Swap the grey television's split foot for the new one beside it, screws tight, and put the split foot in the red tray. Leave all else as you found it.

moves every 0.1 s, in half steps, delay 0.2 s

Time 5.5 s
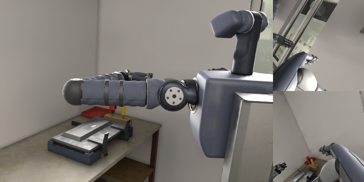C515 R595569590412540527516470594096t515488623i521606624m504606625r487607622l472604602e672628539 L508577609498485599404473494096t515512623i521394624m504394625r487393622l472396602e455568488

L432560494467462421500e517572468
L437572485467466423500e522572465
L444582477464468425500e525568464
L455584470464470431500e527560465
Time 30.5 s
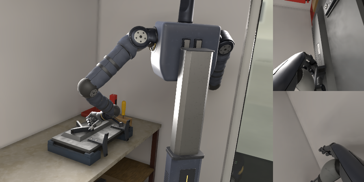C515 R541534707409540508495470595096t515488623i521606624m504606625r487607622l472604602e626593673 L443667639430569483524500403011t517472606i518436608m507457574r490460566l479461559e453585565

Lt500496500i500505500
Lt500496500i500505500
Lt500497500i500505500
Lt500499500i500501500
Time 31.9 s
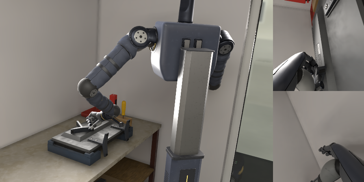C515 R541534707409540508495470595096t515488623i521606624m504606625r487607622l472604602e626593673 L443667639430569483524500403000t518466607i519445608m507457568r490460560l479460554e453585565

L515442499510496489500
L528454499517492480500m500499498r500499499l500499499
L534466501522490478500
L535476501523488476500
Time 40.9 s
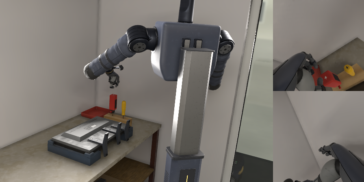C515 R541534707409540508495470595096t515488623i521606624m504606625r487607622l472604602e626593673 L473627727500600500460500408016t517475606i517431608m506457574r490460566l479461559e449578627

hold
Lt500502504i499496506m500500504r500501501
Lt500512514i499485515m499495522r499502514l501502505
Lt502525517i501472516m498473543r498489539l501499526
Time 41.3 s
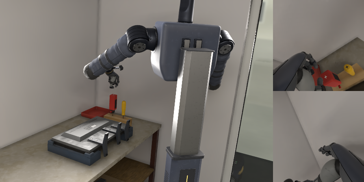C515 R541534707409540508495470595096t515488623i521606624m504606625r487607622l472604602e626593673 L473627726500600500460500408016t517475607i517431608m506457574r490460566l479461559e449578627

Lt501531511i501471508m499448543r496455553l497476546
Lt498523503i504482501m499449526r498439539l491441538
Li504493499m500465507r499452514l492439514
Lt497505499i503498500m500483500r501477500l497465497
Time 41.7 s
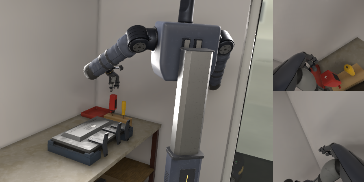C515 R541534707409540508495470595096t515488623i521606624m504606625r487607622l472604602e626593673 L473627726500600500460500408080t518504624i517399625m504419623r487434618l477450600e449578627

Lr500488498l501488495
Ll501496498
Lr500496499
hold
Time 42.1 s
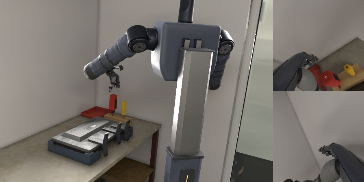C515 R541534707409540508495470595096t515488623i521606624m504606625r487607622l472604602e626593673 L473627726500600500460500408096t515512623i521394624m504394625r487395622l472400604e449578627

Ll500499499
L500506500t500496501i500507501m500505500r500505500l500501501
L500528500t500489501i500514501m500512500r500512500l500506504
L501552498t500486501i500514500m500512500r500512500
L501572498t500487500i500510500m500512500r500511500l500507503
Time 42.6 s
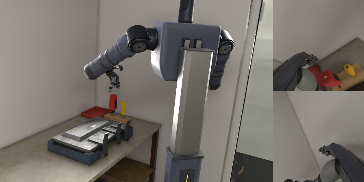C515 R541534707409540508495470595096t515488623i521606624m504606625r487607622l472604602e626593673 L473628726500600500460501408096t515509624i521400625m504397625r488397622l472398604e449578627

L500580500t500495500m500505500r500505500l500507503
L501578498t500496500m500505500r500505500
L500564500t500495500i500503500m500501500
L500546500t500491500i500505500m500501500
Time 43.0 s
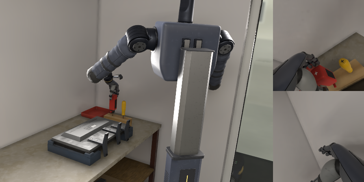C515 R541534707409540508495470595096t515488623i521606624m504606625r487607622l472604602e626593673 L473644726500600500460500408070t515496624i521413626m504410625r488409622l472408608e453582627

L500532500t500498500i500501500m500501500
L501526498t500503500i500497500
L501522498
Li500498500
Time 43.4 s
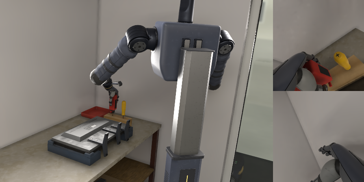C515 R541534707409540508495470595096t515488623i521606624m504606625r487607622l472604602e626593673 L473653726500600500460500408061t515489624i521416626m504411625r488412622l472410609e458585628

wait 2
L500500500t500499500m500501500
Lt500495500i500504500m500505500r500505500l500504500
hold
Lt500495500i500504500m500505500r500505500l500504500
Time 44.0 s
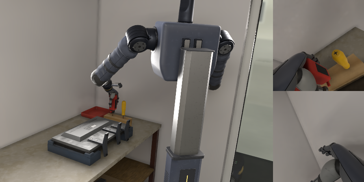C515 R541534707409540508495470595096t515488623i521606624m504606625r487607622l472604602e626593673 L473656726500600500460500408066t515494624i521413626m504412625r488412622l472410609e459586629

Lt500496500i500505500m500505500r500505500l500505500
Lt500496500i500505500m500505500r500505500l500505500
Lt500496500i500505500m500505500r500505500l500505500
Lt500496500i500505500m500505500r500505500l500505500
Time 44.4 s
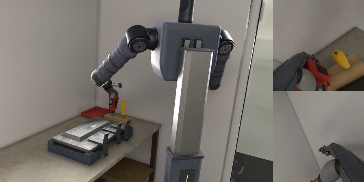C515 R541534707409540508495470595096t515488623i521606624m504606625r487607622l472604602e626593673 L473656726500600500460500408055t515488624i521418626m504419625r488418622l472416609e459586629

Lt500496500i500505500m500505500r500505500l500505500
Lt500496500i500505500m500502500r500505500l500505500
Lt500496500i500501500m500499500r500505500l500505500
Lt500494499i500504499m500503499r500504500
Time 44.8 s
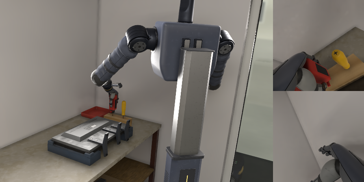C515 R541534707409540508495470595096t515488623i521606624m504606625r487607622l472604602e626593673 L473656726500600500460500408044t515483624i521424626m504424626r488425622l472423609e459586629

Lt501484496i500510498m500507498
Lt502473492i500517496m500509497r500505499
Lt502473492i499518496m500509498r500506498
Lt502472492i499519496m500511498l500503500
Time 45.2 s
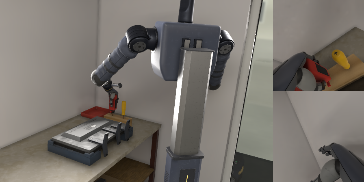C515 R541534707409540508495470595096t515488623i521606624m504606625r487607622l472604602e626593673 L473656726500600501460501408038t515478624i521426625m504425625r487429622l472428609e459586629

hold
Lt502472491r501504499
Li500519495
hold
Rm500498500
Ri498500500m500481499r500489501l500498501
Ri496500500m500456485r500458494l502476507
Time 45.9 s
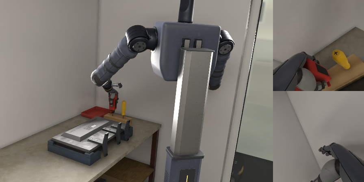C515 R541534707409540508495470595096t515488623i521606624m504606625r487607622l472604602e626593673 L473656726500600501460501408036t516478624i521427626m504426626r487430621l472431609e459586629

Ri495500500m502446462r502437467l506446496
Rm502460457r503451448l507440468
Ri498500500m502484470l505463455
Rl501490466
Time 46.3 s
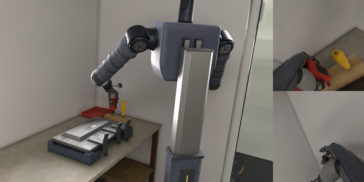C515 R541534707409540508495470595080t515488623i517606624m504560608r488561612l474575609e626593673 L473656726500600501460501408036t516478624i521427626m504426626r487430621l472431609e459586628

Rm500499494l500500486
Rt500501500i500499500m500500496r500501495l500501494
R501514498t500509501i500491501m500500497 L500482500
R503538499497500501500t500508502i500493502 L500456500
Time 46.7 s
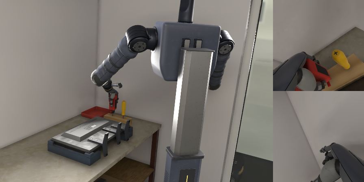C515 R541534707409540508495470595071t515488623i515605624m506543576r490540570l478538562e626593673 L473656726500600501460501408036t516478624i521427626m504426626r487430621l472431609e459586628

R504560499494500504500t500518503i500483503m500500497r500500497l501501498 L500424500
R507574498494500504500t500504501i500495501m500500499r500500499l501500500 L500402500
R509584497494502504500t500512501i500487501m500500498r500500498l500500499 L500394500
R509588499494502506500t501520499i501480499m500500497r500500497l500500497 L502396501
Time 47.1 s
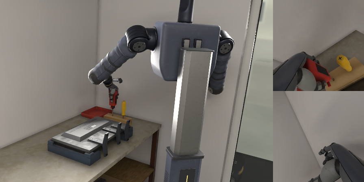C515 R541541707408539507496472596056t515498625i515595626m506544574r490541566l479539559e630597665 L473648726500600500460500408036t516478624i521427626m504426626r488430621l472431609e455584627

R506590500492500506500t500496499i500504499m500500501r500500501l500500501 L502398501
R506590502492500504500t500502499i500499499m500500501r500500501l500501500 L500398500t500472491
R506588500492500504500t499486498i499516498m500500503r500500502l500500502 L509402492498498499500e474466502
R507588498494502504500r500500501 L524408479498494499500
